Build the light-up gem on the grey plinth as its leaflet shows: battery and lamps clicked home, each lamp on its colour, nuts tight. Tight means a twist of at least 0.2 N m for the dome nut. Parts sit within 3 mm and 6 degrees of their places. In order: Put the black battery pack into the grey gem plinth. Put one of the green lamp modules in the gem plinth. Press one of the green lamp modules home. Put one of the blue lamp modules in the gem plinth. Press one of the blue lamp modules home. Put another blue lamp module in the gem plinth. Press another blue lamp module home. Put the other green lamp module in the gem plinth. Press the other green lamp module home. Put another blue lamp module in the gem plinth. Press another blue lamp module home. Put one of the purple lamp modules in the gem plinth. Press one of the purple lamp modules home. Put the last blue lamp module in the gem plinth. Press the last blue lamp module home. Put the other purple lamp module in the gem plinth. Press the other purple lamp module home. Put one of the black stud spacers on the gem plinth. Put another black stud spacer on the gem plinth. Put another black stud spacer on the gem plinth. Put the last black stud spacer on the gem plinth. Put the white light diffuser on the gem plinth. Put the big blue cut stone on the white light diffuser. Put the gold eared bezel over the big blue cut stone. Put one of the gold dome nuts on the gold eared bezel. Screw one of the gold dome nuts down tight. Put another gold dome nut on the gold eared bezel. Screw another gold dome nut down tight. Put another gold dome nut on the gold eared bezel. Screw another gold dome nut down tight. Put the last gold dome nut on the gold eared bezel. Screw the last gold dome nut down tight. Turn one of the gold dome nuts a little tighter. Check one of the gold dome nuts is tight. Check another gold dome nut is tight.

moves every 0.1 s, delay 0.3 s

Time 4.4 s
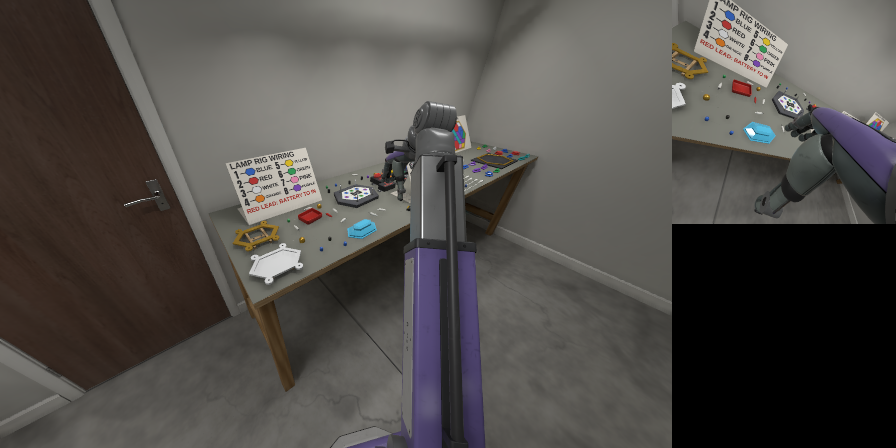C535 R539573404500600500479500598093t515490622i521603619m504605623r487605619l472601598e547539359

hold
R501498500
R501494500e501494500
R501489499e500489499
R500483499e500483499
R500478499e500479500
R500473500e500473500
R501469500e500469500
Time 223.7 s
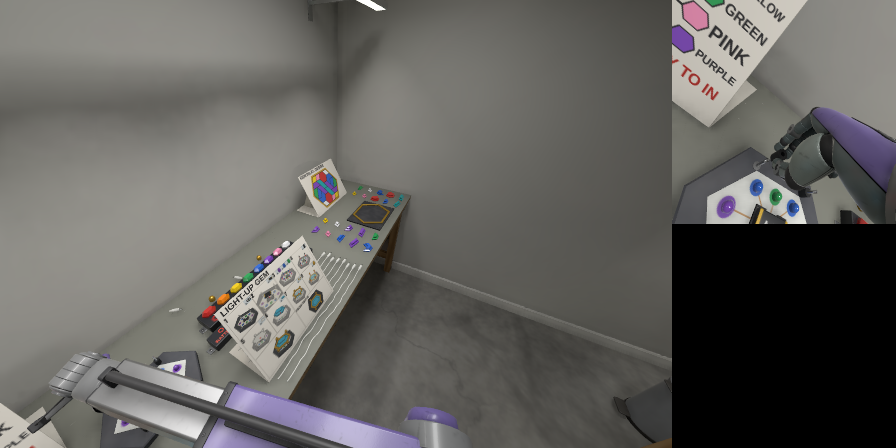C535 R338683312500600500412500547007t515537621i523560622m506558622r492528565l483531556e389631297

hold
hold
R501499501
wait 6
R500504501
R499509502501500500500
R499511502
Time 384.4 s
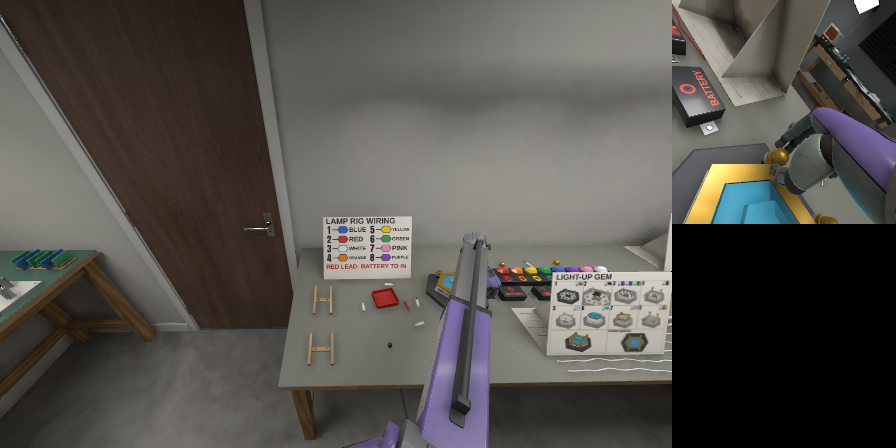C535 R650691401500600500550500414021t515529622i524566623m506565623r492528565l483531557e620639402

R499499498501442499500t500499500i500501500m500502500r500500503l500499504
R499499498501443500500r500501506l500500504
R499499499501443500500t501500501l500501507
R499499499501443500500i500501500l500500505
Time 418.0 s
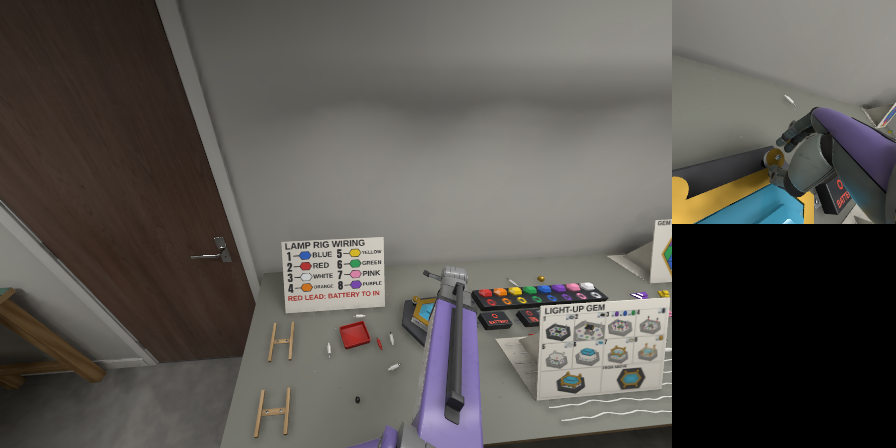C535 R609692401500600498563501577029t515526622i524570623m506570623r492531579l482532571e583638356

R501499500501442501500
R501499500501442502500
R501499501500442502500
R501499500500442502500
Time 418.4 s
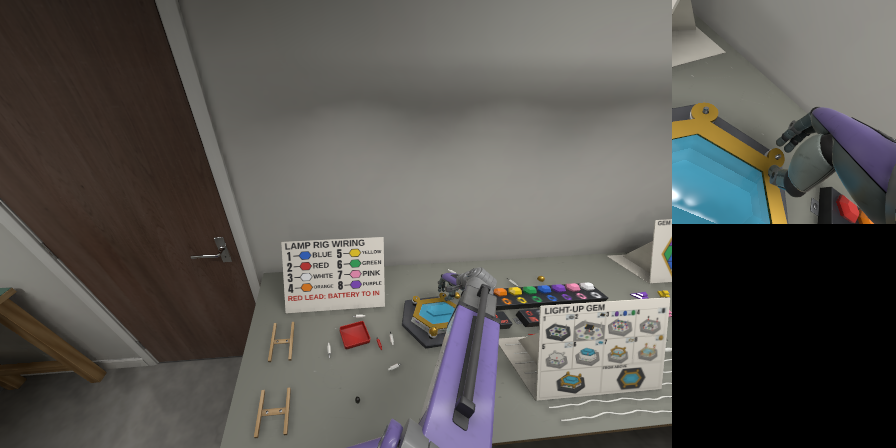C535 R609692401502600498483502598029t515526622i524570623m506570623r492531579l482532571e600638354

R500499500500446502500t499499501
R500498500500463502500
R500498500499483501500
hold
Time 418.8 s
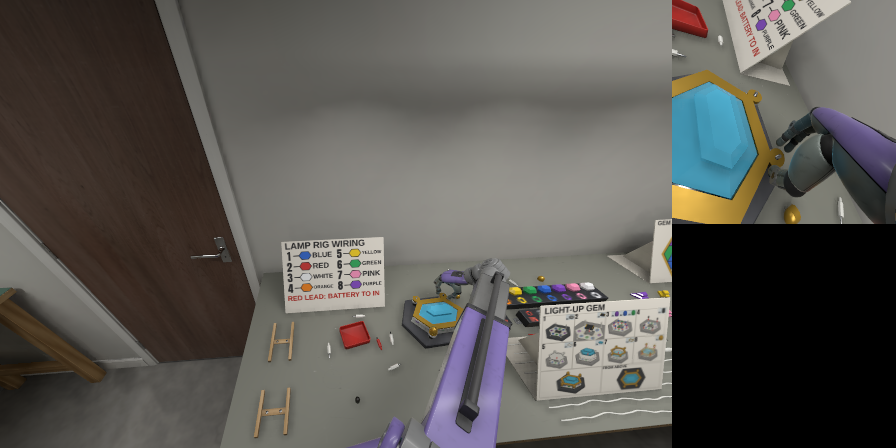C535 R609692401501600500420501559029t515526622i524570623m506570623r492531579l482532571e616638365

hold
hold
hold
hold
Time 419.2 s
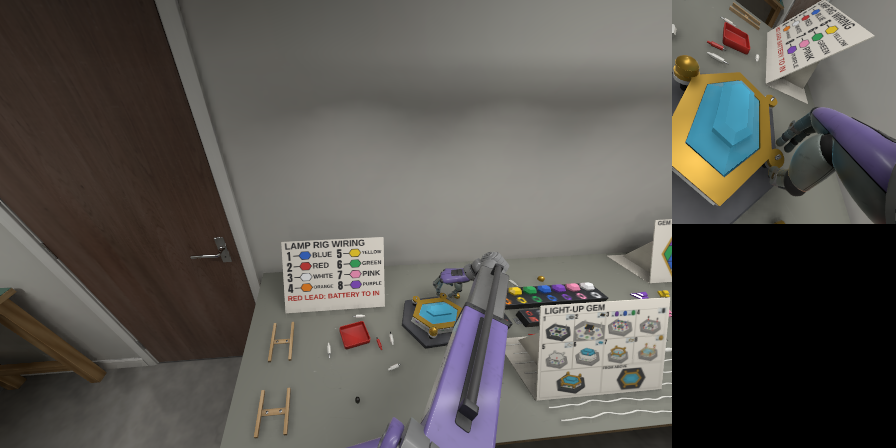C535 R610691401500600500408500539030t515525623i524570623m506570623r492531579l482532571e621639374

R499500500
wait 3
R500499499500501500500t500505499i500499500m500497500
Rt500507499i500495500m500494500
Ri500492500m500496500
R499499500500501500500t500504500i500492500m500495500
R499499500500503500500t500503500i500496500m500496500
R499499500501507500500t500503500i500497499m500496500
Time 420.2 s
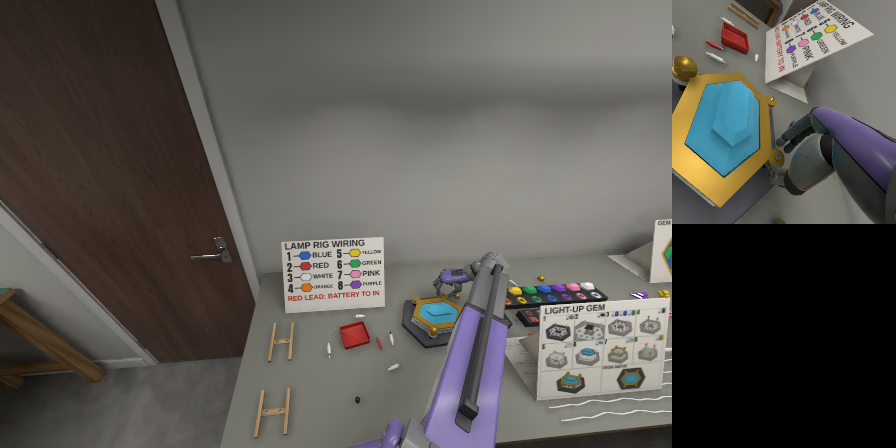C535 R609692401500600499408500540024t515528622i524568623m506567623r492531579l482532571e621639374

R500499499501524500500i500499500m500499500r500500499l501500500
R500500499500543500500t501507498i500497500m500497499r500499497l501500498
R499499498500555500500t500501500i500501500m500499500r500500499l500501500
R499499499500557499500t500503499m500498499
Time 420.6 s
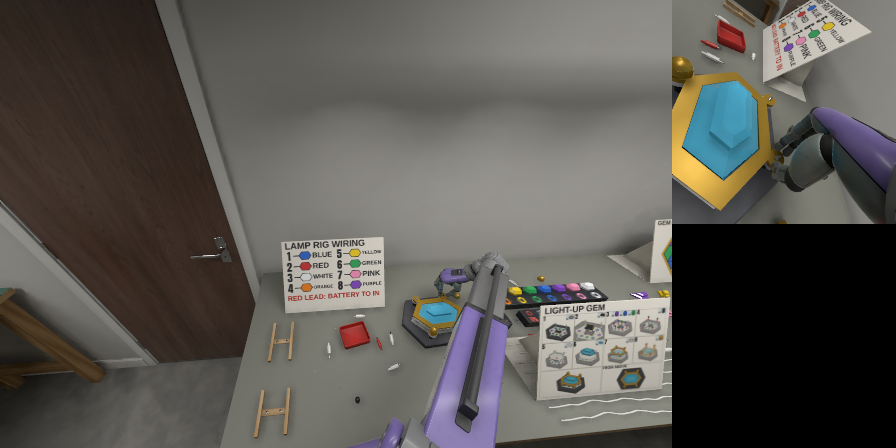C535 R609692401500600500410500544013t515533622i524561623m506561623r492531579l482532571e621639373

R499499499501557499500t501507498i499498500m500496499r500500497l501500498
R499499500501558499500t500498501i501500500m500501501r499500500l501500501
R499499499501558499500i501500500r500500501
R499498500501558499500i500501500l500500502
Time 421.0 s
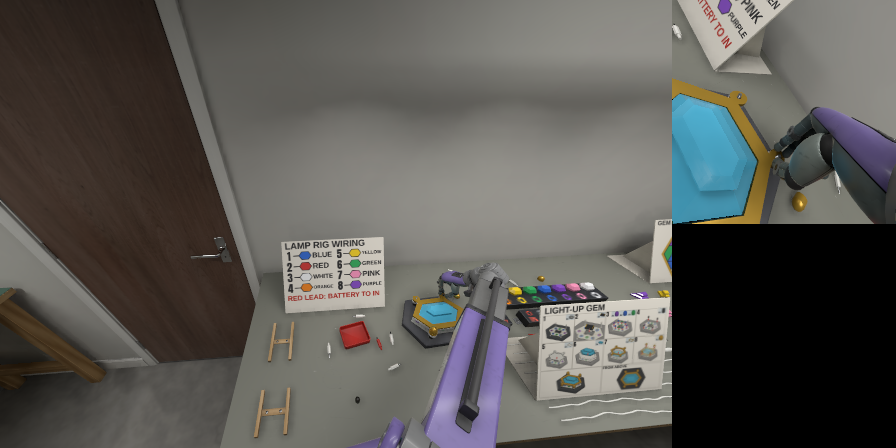C535 R609692401500600499446501584008t515537621i524560622m506560622r492531577l482532570e610638359

R499499500501557498500
R499499500500557498500
R499500501500558498500
R500500501500559499500
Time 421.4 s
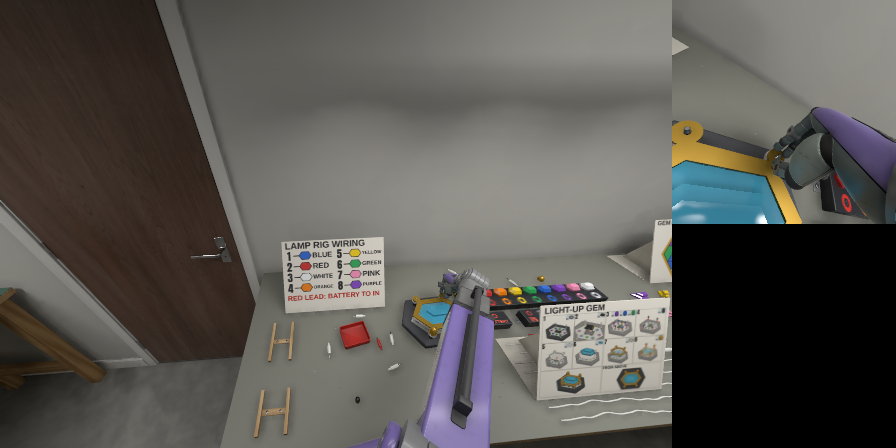C535 R609692401499600499528502596009t515536622i524560622m506560623r492531578l482532570e593638353

R500500501500558498500
R500500500499558499500
R500499500499558499500
R500499500499559499500
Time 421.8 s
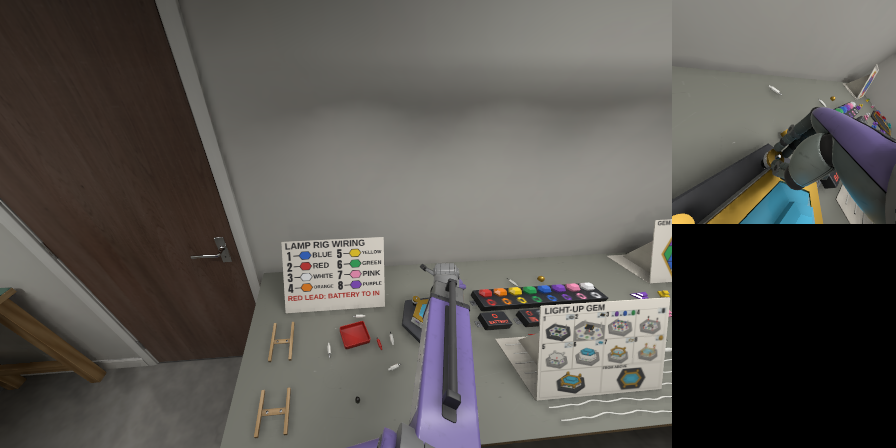C535 R609692401499600500586501550010t515535622i523560622m506560623r492531578l482532570e578638361

R500500500499559499500
R500500500499558500500
R500500500499558500500
R499499499498555501500m499498499
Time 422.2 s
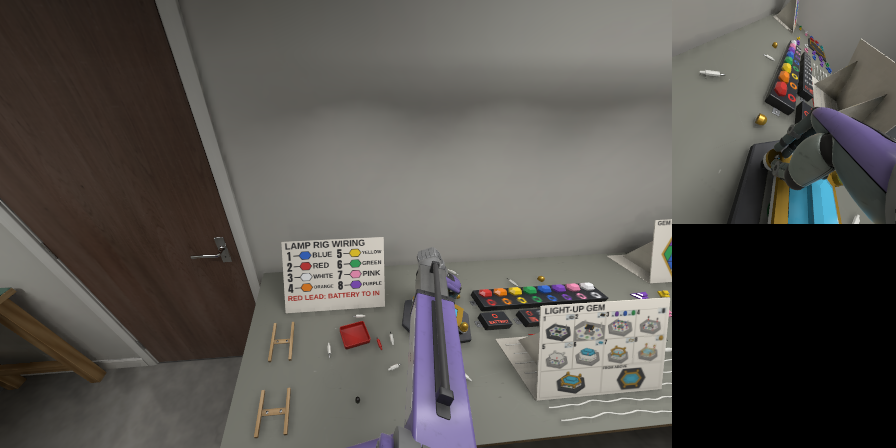C535 R609692401500600501597501476010t515535622i523560622m506560623r492531578l482532570e574638379

R498499498498537501500
R496499496m497495498
R494499496499504501500m497495498
Rm499498499
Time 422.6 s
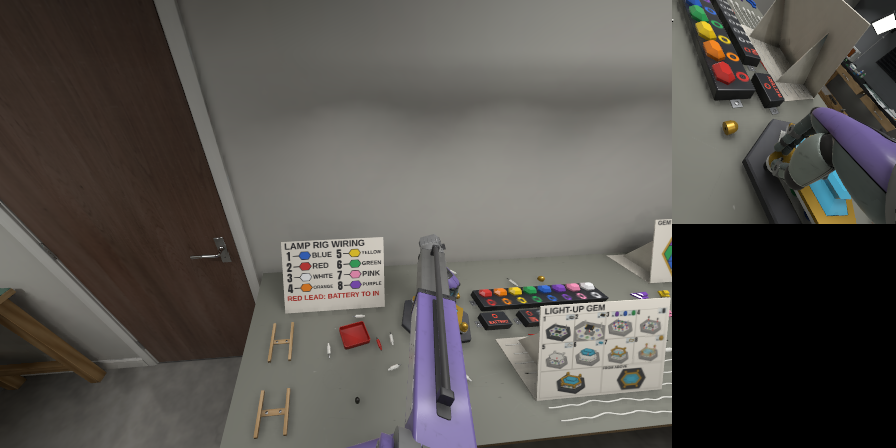C535 R610692401501600501555500416012t515535622i523560622m509564624r492531578l482532570e582639398

Rm500500501
R501500500500499500500t500496500i500505501m500506501
R501500499500496500500t500492500i500509501m500510501
R500499499500484500500t500492500m500510500
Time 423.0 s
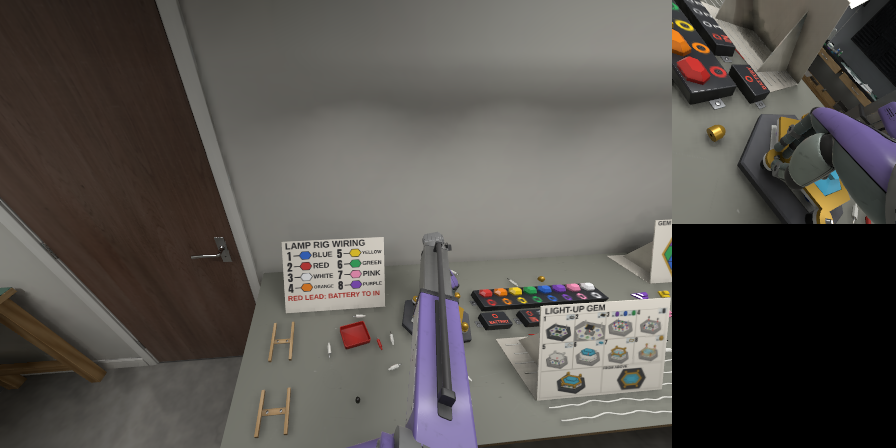C535 R609691401501600500542499409010t515534622i523560622m506559622r492531578l482532570e586639401

R500499499500465500500i500505500m501508500
R499499499500450500500m501505500
R500499499500443500500m500502500
R500499499500442500500
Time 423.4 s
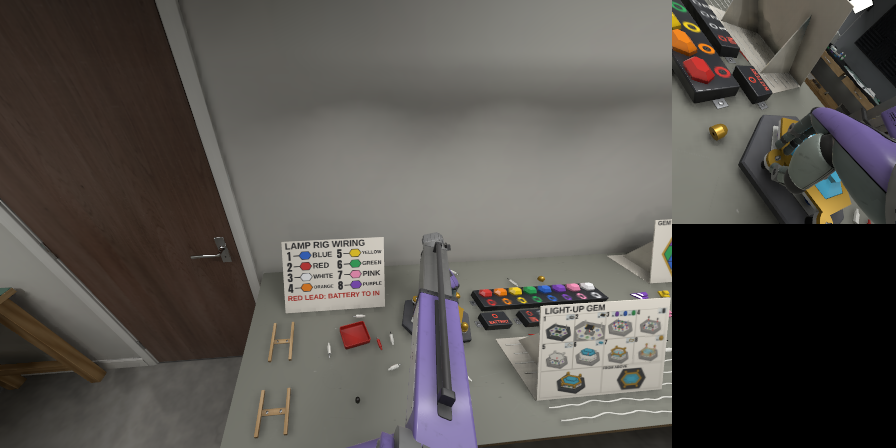C535 R610692401500600500549499413024t515528622i523567623m506567623r492531578l482532570e584639400

R500499499501442500500m500499500
R499499499501442500500
R499498499501441500500
R500498499501441500500
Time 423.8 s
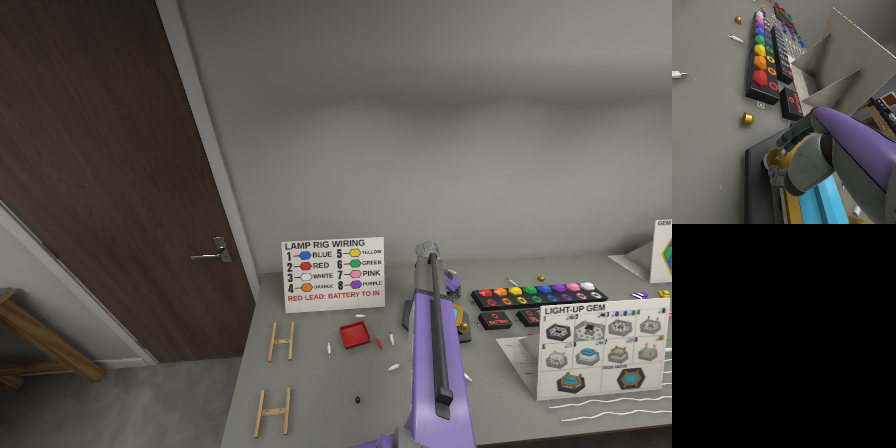C535 R610692401499600499593500464029t515526622i523569623m506571623r492531578l482532570e575639384

R500498499502442500500
R501499498502442500500
R501499498502443500500
R502499499502443500500
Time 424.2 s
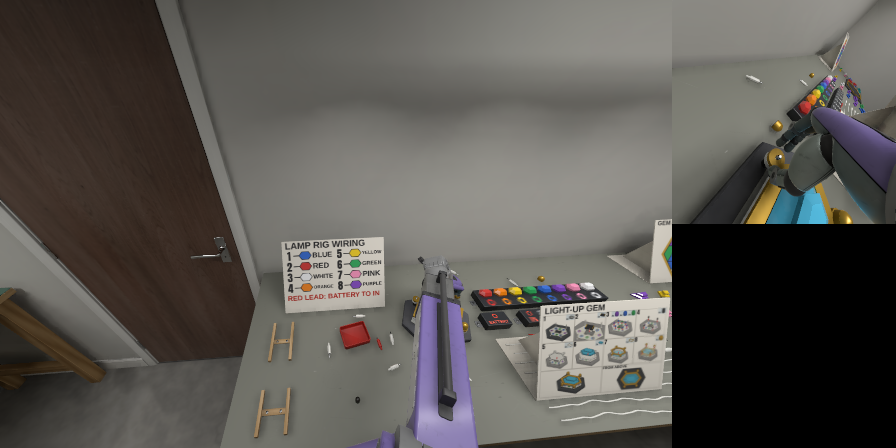C535 R609692401499600498592502539029t515526622i523569623m507570623r492531578l482532570e576638365

R502499500501442500500t499499500
R502499500501442501500
R501499500501442502500
R501499500501442502500
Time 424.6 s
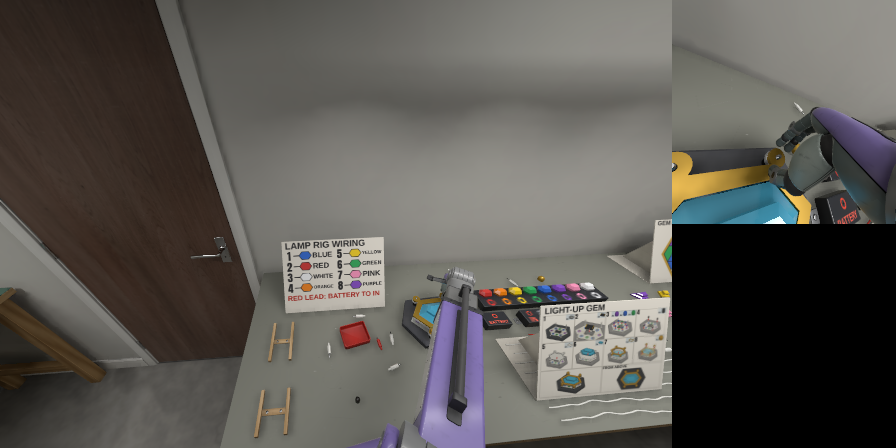C535 R609692401500600498540502592028t516526622i523569623m507570623r492531578l482532570e589638353

R501499500501442501500
R501499500500442501500t500499500
R500499500500441501500
R500499501499453502500
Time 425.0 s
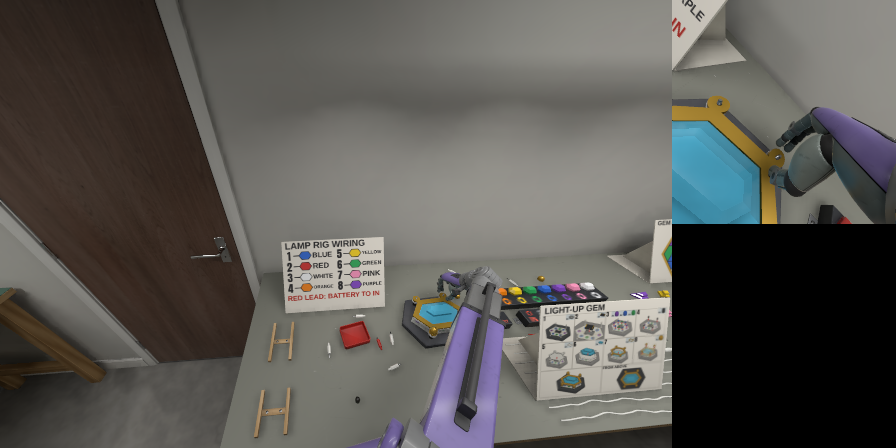C535 R609692401501600499465501594029t515526622i523569623m507570623r492531578l482532570e607638357

R500499501499474502500
R500499500t500501500
hold
R500499499500500500500
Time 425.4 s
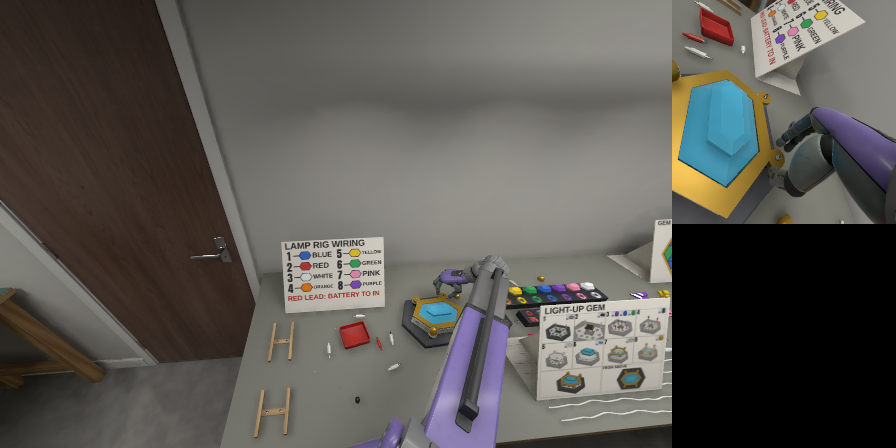C535 R609692401501600500411501546030t515525622i523569623m507570623r492531578l482532570e620639371

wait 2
Rt500501500i500498500m500499500
R500499500500501500500t500505500i500495500m500495500
Rm500492500
R499499499500501500500t500504500i500495500m500495500
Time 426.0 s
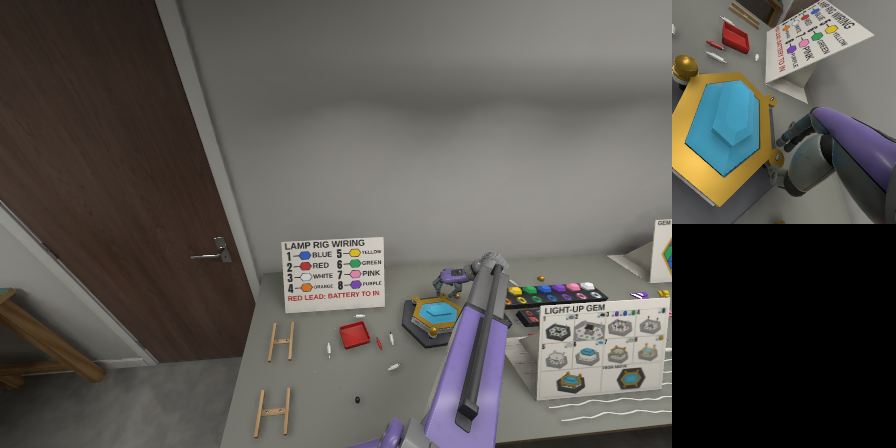C535 R609692401500600500408500539029t515526622i523569623m507570623r492531578l482532570e621639374

R499499499500502500500t500504500i500495499m500495500
R499499499500507500500t500504500m500497500
R500500500500525500500t500500499i501500500m499500500
R500500499500543500500t500504498i500499500m500498499r500500498l501500499
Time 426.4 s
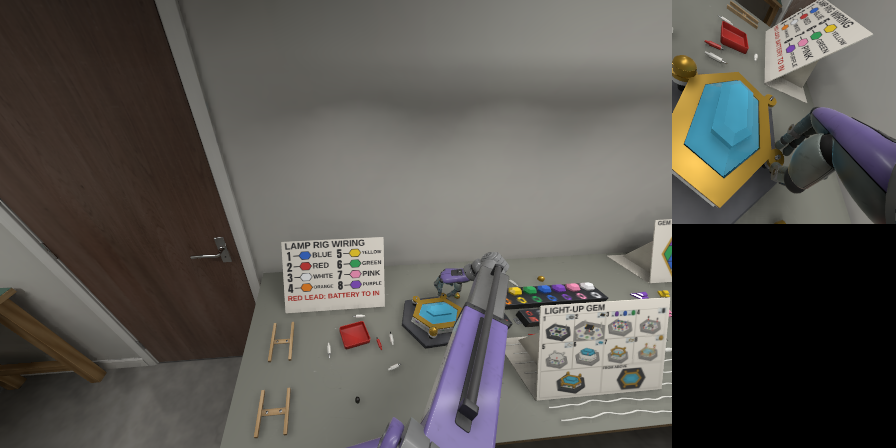C535 R609691401500600500409500541018t515531622i523564623m507563623r492531578l482532570e621639373

R499499499500554500500t500501500i500502501m500499500r500500499l500501500
R499498499501558499500t500502501i500499500
R499499499501558499500t500502500m500498500l501500500
R500499499501558499500t500504498i500498499m500497498r500499497l501499498
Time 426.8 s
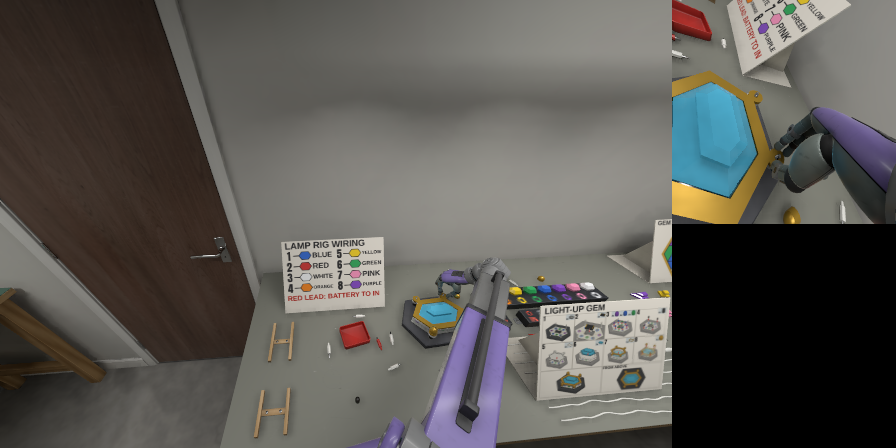C535 R609692401500600499424501565013t515533621i524562623m506562623r492531578l482532570e618639367

R500499499501558499500r500499496l501499497
R499499499501558499500r500499496l501499496
R498499500501558498500t500503500i499498500m500497500r500499496l501499496
R498499501500557498500t501504499i499497500m499497500r500499496l501500496
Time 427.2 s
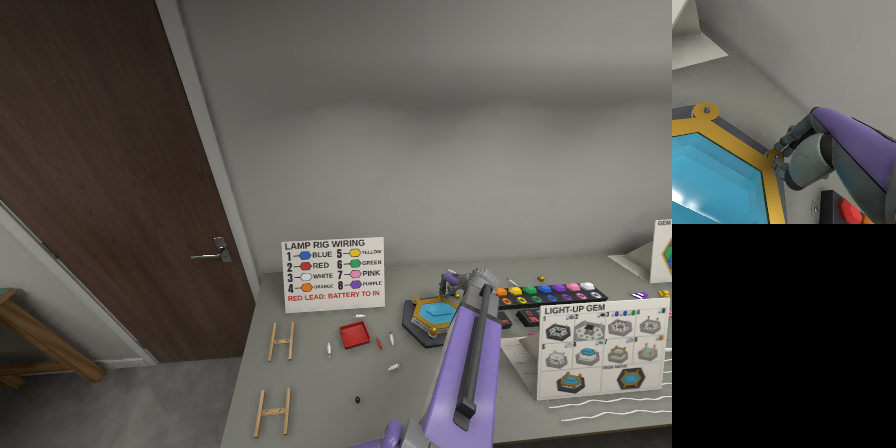C535 R610692401499600499499501600008t515537620i524560622m507560622r492531577l482532569e602638354

R499499501500557498500t501505499m499497500r500499496l501500497
R500499501500558498500t500495502i501503500m500503501r499502505l500502507
R501499501500559498500t499494503i501503501
R501499501500559498500t499493503
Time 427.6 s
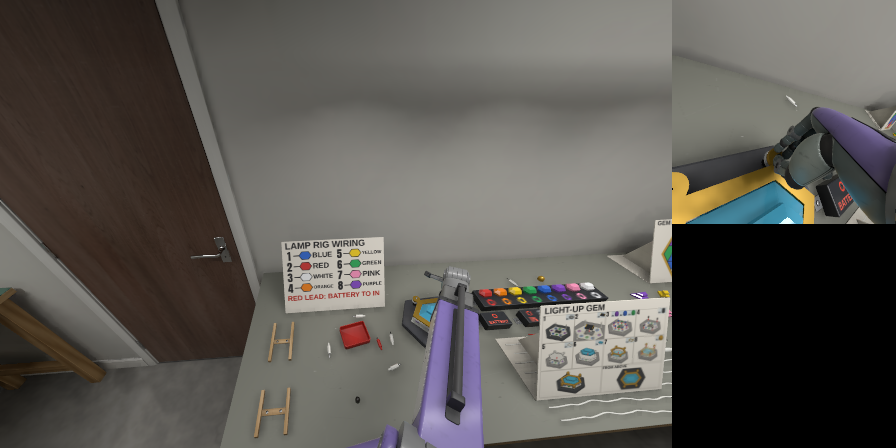C535 R609692401499600499568502573002t516540620i523558622m506557621r492530572l483531564e584638355

R500499500499558499500t500497501l500501502
R500499500499558499500l500500501
R500499500499558500500
R500499500499558500500t500501500
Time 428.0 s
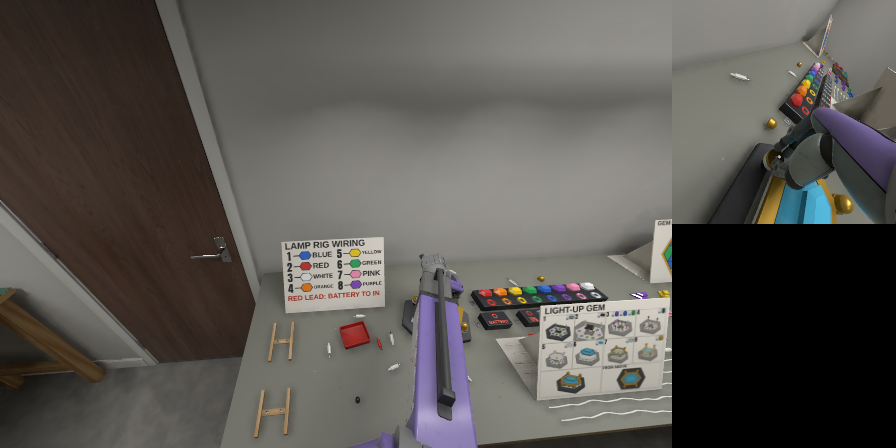C535 R610692401499600501600501505010t515535622i524560622m506560622r491532578l482532570e574638369

R500499500499558500500
R499500499498554500500m499498500
R497500498498537501500
Rm498495499
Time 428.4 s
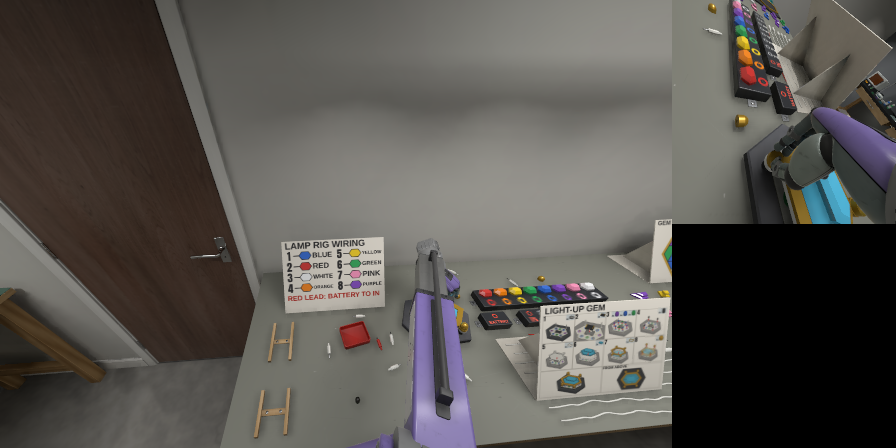C535 R610691401500600501575501434012t515535622i524560622m507562623r491532578l482532570e577638389

R494500496499505501500
hold
Rm499500500
Rm500501500
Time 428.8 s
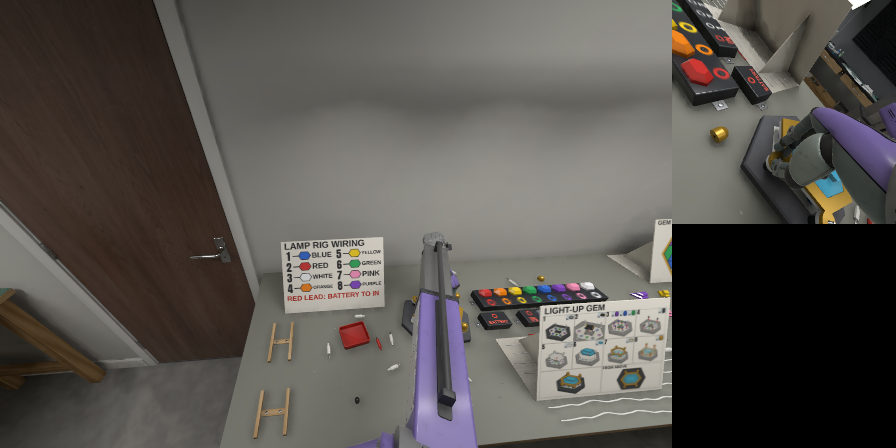C535 R609692401501600500542500409010t515535622i524560622m507560623r491532578l482532570e586639401

hold
R500499500500499500500t500499499i500501500m500503500
R500499500500497500500t500495500i500505501m500506501
R500499499500491500500t500492500i500508501m500509501
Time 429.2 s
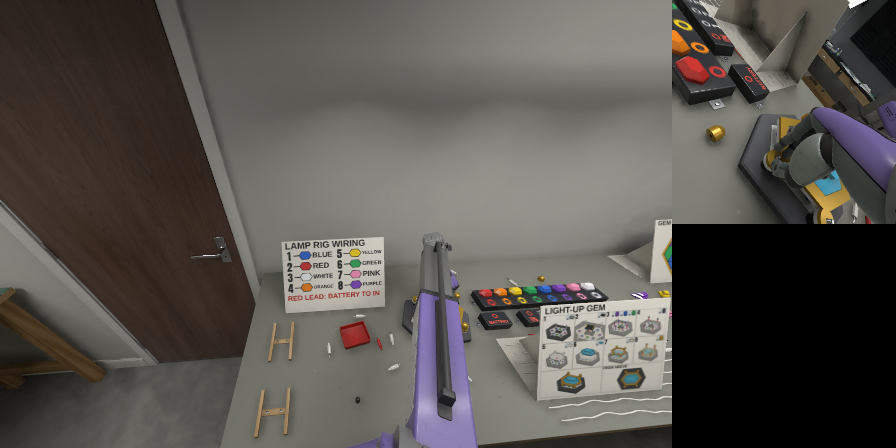C535 R609692401501600499541499409009t515535622i524560622m506559623r491532578l482532570e586639401

R500499499501475500500t500492500i500508500m500508500
R500499499501457501500i500505500m500507500
R500499499500445500500t500497500m500505500
R500499499500442500500
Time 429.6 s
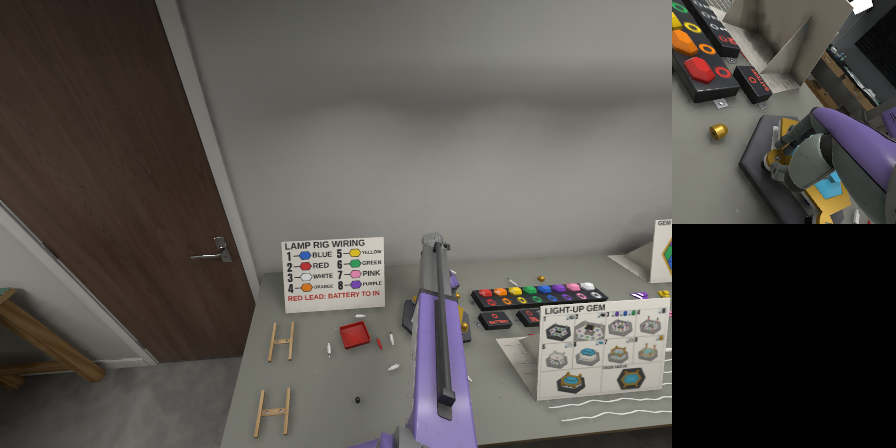C535 R609692401500600499545499411018t515531622i524565623m506564623r491532578l482532570e585639401

R499499499500442499500m500501500
R499499499501442499500m500499500
R500499499501442499500
R500499499501442500500
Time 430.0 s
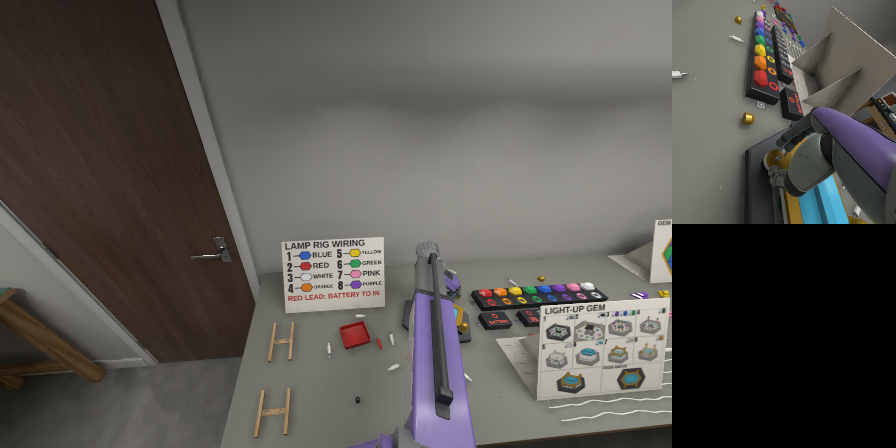C535 R610692401499600499593500464030t515526622i524569623m506571623r491532578l482532570e576639387

R500499498501442500500m500499500
R500499498501442500500
R501499498501442500500t496500500
R502499498502443501500t496499500
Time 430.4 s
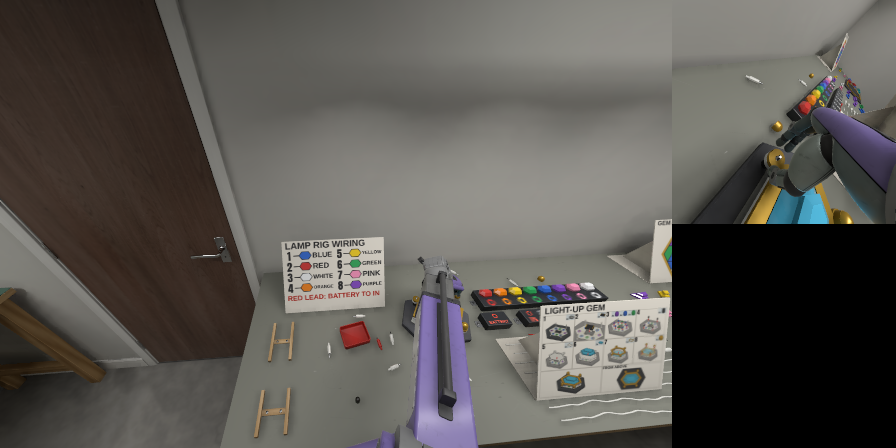C535 R609692401500600498592501539029t517525622i524570623m506570623r491532578l482532570e575638367

R502499499502442501500
R502499499501442501500
R501499500501442501500
R501499500501442501500t499499500
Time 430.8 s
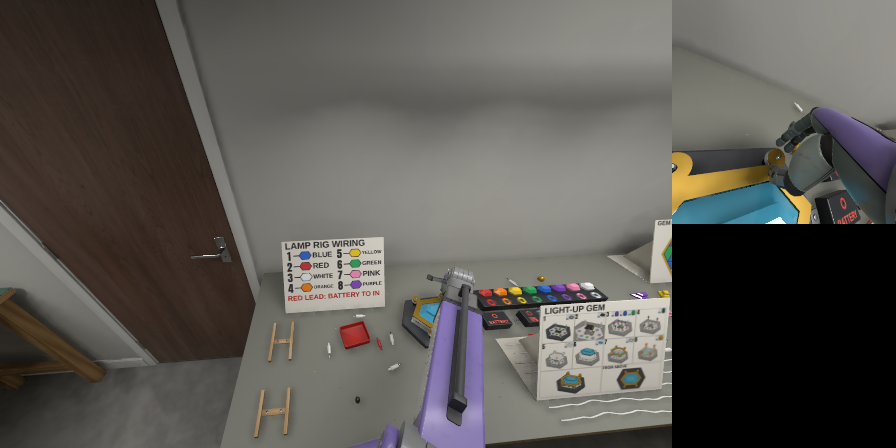C535 R609692401500600498540502592028t515526622i524570623m506570623r491532578l482532570e587638354

R501499501501442502500t500499500
R501499501500442502500
R501499500500442502500
R500499500500445501500
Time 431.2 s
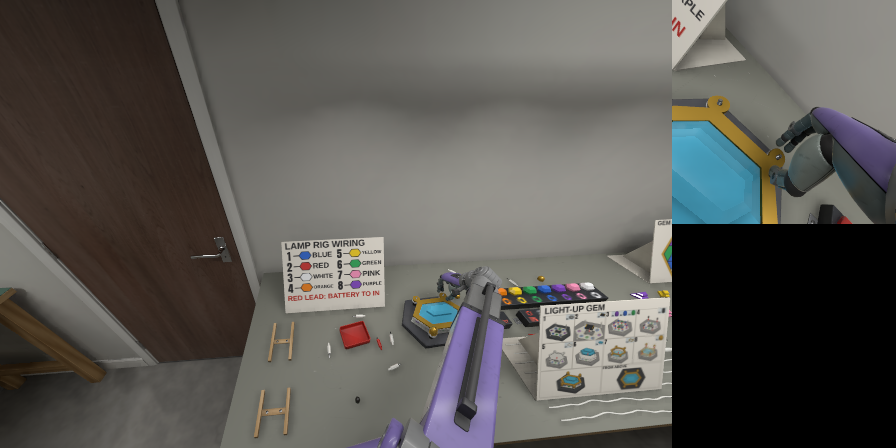C535 R609692401502600499465502594029t514526622i524570623m506570623r491532578l482532570e604638355

R500499500500463501500
R500499500499483501500
hold
hold
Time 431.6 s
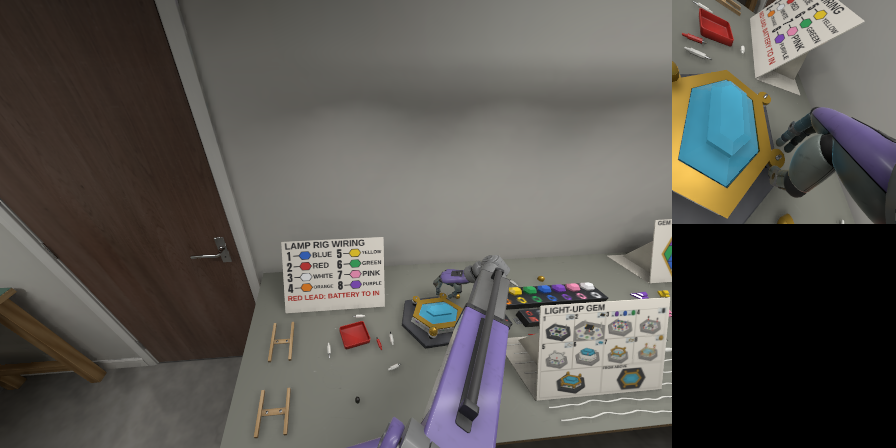C535 R609692401501600500411501546029t515525622i524570623m506570623r491532578l482532570e619639369

hold
R500499500500501500500t500503500i500495500m500496500
Rt500506500i500494500m500495500
R499499500500501500500t500507500i500493499m500495500
R499499499500501500500t500504500i500494499m500495500
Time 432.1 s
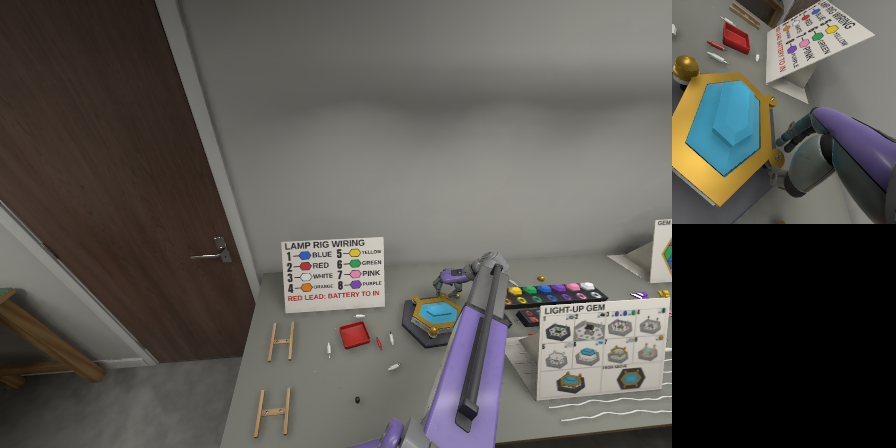C535 R609692401500600499408501539029t515525622i524569623m506569623r491532578l482532570e621639374

R499499499500503500500t500504500m500495500
R500499499500508500500t500503500
R500500500500524500500t501504499i500501500m500498499r500499499l501500500
R500500499501542500500t501500500i500502500m500499500r500499500l500500501
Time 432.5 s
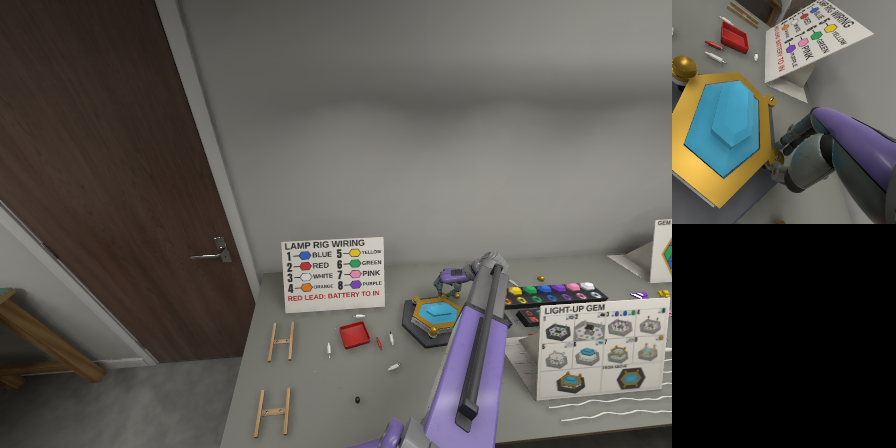C535 R609692401500600499409501540015t515532622i524561622m506563623r491532578l482532570e621639374

R499499499501554500500t501500500
R499499499501558499500t500505498i500499500m500497499r500499498l501500499
R499499499500558499500t500507498i499497500m500496499r501499496l501500497
R499499499501558499500t500508497m500496498l502499496
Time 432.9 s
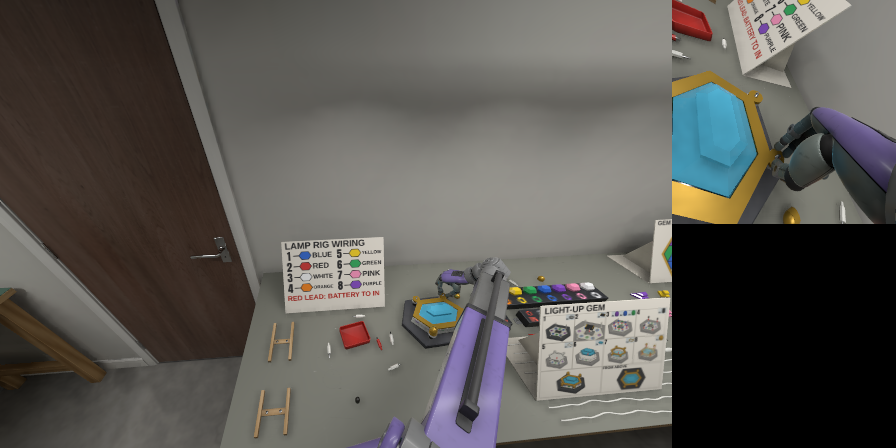C535 R609692401500600499430501571011t516534621i524562622m506560622r491531579l482532570e618639367

R500499499501558499500t501506498i499497499m500497499r500499496l502499496
R499499500501558499500t499495502i501501500m500504501r500501502l500501502
R499499501501558499500t499493503m500505502l499501503
R498498501501557498500t499492504l499500502
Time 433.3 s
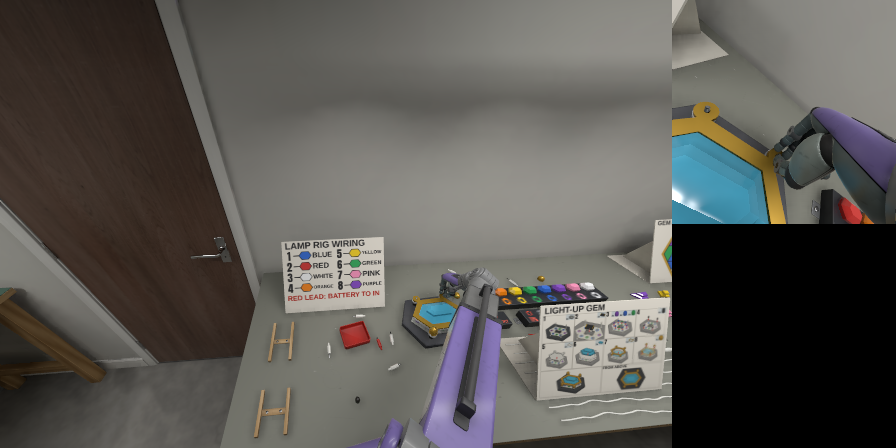C535 R610692401500600498490502599003t516540620i523559622m506556621r492531576l482531567e602638354

R499499501500557498500t500496501l500501503
R499499501500558498500t500498501
R500500501500559498500t501499500l500501502
R500499500499559498500
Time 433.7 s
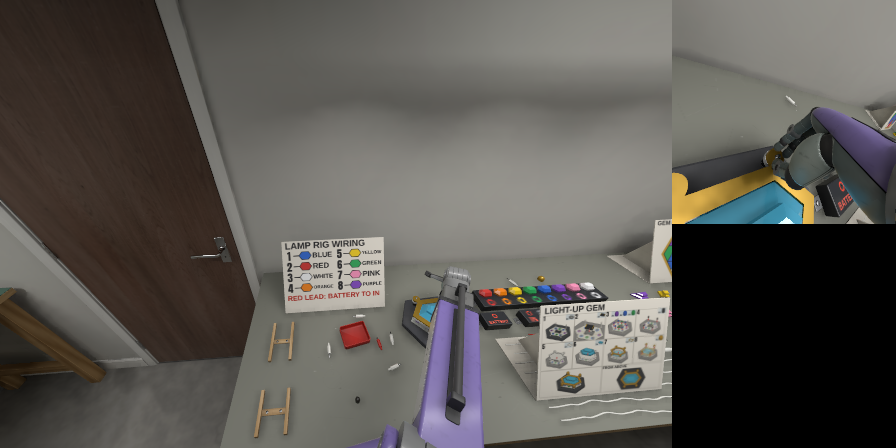C535 R609692401499600499568501573010t514535622i524560622m506560623r492531578l482532569e584638355

R500499500499558499500t501501500
R500499500499558499500
R500499500499558499500
R500499500499558500500
